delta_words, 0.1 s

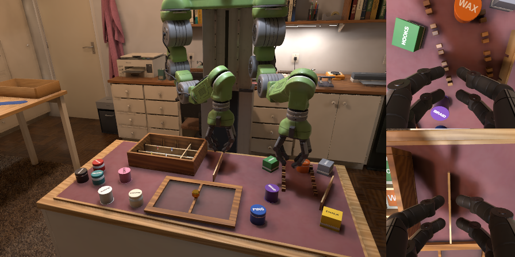R 87 461 876, 0 100 0, 96 0 -29, 15, tips 18 -15 146, 18 15 146, -18 15 146, -18 -16 146. L 302 452 747, -1 100 1, 84 1 -55, 15, tips 18 15 146, 18 -16 146, -18 -16 146, -18 16 146. Base. Camera 1374, -1 40 92, 100 3 0

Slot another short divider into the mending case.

R left 1 tipaway 0 open 1t500500500i500499500m500499500r500500500 L right 57 near 23 cw 2t500500500i500501500m500500500r500500500 B500500500
